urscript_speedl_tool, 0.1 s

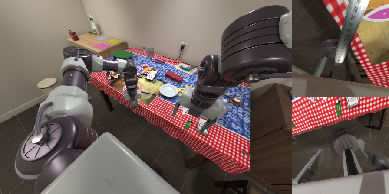R 169 352 195, 0 100 0, 81 0 -59, 104. L -85 580 432, 2 99 -17, 99 0 13, 25. Camera 569, 0 74 68, 100 0 0

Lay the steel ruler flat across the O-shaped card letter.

speedl(in_tool([0.000, 0.000, 0.000, 0.00, 0.00, 0.00]), a=5) # right
rq_move(0) # right
speedl(in_tool([0.000, 0.000, 0.000, 0.00, 0.00, 0.00]), a=5) # left
rq_move(156) # left
